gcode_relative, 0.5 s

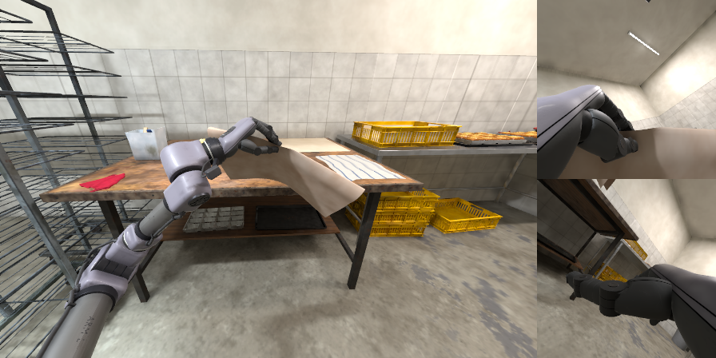R 479 -161 432, 59 29 -75, 68 33 66, 35, tips 99 30 87, 24 81 125, 5 80 125, -13 77 121, -31 61 110. L 515 418 1085, 90 -21 -38, -39 1 -92, 0, tips 15 -35 125, 21 -49 125, 5 -48 126, -11 -48 122, -36 -85 110. Base. Head 52 23. Camera 218 72 1180, 57 72 -39, 78 -62 0

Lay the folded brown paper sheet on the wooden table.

T1 G91 G1 X0.0 Y0.0 Z0.0 A0.0 B0.0 C0.0 S35.3
T2 G91 G1 X16.0 Y108.7 Z11.5 A0.6 B-0.5 C10.5 S0.0
